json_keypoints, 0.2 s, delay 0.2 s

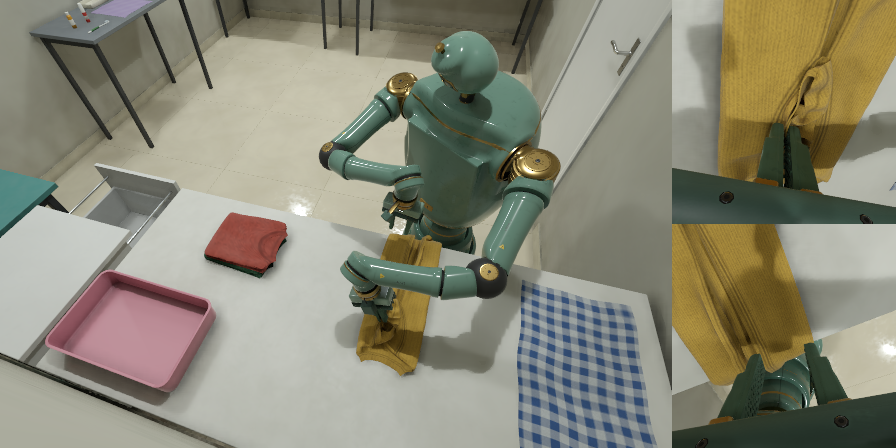R 328 44 102, 0 0 -100, 45 -89 0, 40. L 543 220 40, -15 35 -93, -55 75 37, 4. Base. Camera 858 490 964, -34 -52 -78, -81 58 -3
{"right": {"points": [328.6, 43.7, 221.9, 315.0, 71.1, 102.0, 341.9, 17.2, 101.8]}, "left": {"points": [561.0, 178.6, 150.7, 536.5, 229.2, 44.0, 549.6, 211.5, 35.2]}, "base": [0.0, 0.0, 0.000]}

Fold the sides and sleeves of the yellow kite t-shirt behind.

{"right": {"points": [328.4, 43.8, 222.0, 314.7, 71.2, 102.1, 341.7, 17.4, 101.8]}, "left": {"points": [566.4, 170.7, 148.8, 537.4, 227.8, 45.5, 558.6, 199.0, 30.9]}, "base": [0.0, 0.1, 0.000]}
